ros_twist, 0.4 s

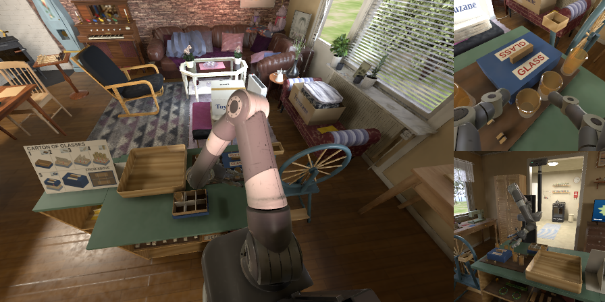R 561 -33 108, 42 -64 -65, -83 -56 2, 61, tips 0 -43 175, 30 125 157, 0 41 178, -30 125 157. Base. Camera 32 133 914, 63 -20 -75, -29 -96 0

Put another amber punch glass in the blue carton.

twist: {linear: {x: -0.002, y: 0.002, z: -0.042}, angular: {x: -0.01, y: -0.02, z: 0.00}}
gripper: {position: 0.053}
thumb: {thumb_x: 0.000, thumb_y: 0.011, thumb_z: 0.000}
index: {index_x: 0.000, index_y: 0.000, index_z: 0.000}
middle: {middle_x: 0.000, middle_y: -0.013, middle_z: -0.001}
ring: {ring_x: 0.000, ring_y: 0.000, ring_z: 0.000}
cmd_vel: {linear: {x: 0.000, y: 0.000}, angular: {z: 0.000}}
